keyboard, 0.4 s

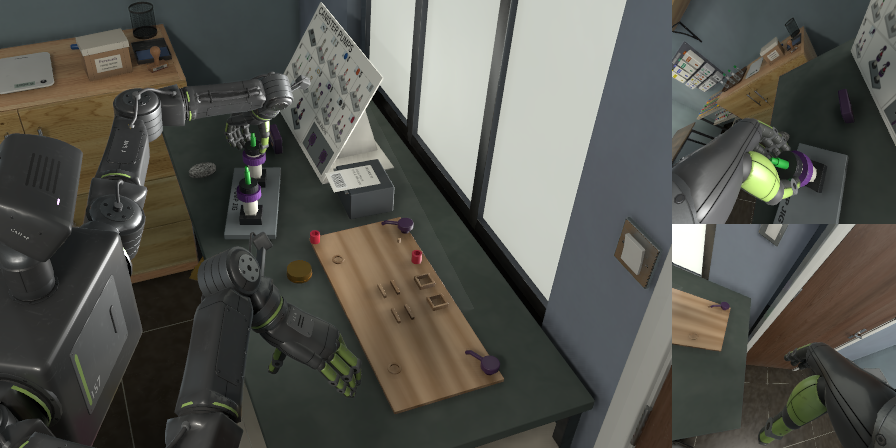R -33 903 716, 0 100 0, 99 0 -15, 96, tips 15 -12 123, 21 106 124, 4 106 125, -13 107 122, -28 104 102. L -196 1055 1515, -1 100 1, 73 1 -68, 36, tips 16 -20 124, 21 -71 126, 4 -71 125, -12 -66 122, -28 -69 110. Base. Camera 1183, 0 65 76, 100 0 0

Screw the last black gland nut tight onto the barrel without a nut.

R> a1 L> a2 f1 k1 e44 x16 thumb -1 -5 -1 index 0 3 0 middle 0 1 0
